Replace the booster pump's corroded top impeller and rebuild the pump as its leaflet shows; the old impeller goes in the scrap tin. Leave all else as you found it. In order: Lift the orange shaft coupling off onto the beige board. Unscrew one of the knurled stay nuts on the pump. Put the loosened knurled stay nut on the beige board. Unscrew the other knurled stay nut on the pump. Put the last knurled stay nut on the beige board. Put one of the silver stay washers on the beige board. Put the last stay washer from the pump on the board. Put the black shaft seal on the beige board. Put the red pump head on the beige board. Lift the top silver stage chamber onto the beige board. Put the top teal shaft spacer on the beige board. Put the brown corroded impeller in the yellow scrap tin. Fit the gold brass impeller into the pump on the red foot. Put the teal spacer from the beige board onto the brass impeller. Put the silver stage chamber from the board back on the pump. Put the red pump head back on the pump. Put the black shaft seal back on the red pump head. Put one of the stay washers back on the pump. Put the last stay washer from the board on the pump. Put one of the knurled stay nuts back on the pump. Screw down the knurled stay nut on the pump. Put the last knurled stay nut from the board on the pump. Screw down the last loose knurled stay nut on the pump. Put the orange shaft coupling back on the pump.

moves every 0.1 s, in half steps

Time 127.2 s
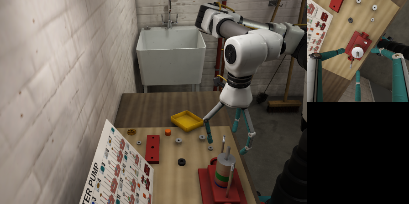C533 R550630394500600501600500497097t500445699i547527699m453528700e549561485

R503604496e486554500
R502592498e489550504
R502568498e493538503
R502546498
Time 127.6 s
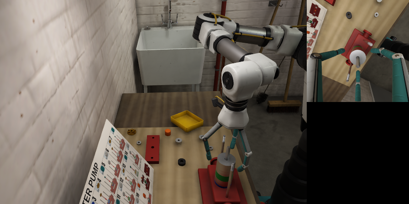C533 R550647394500600500600500497097t500445699i547527699m453528700e547570485

R502522498
hold
hold
hold
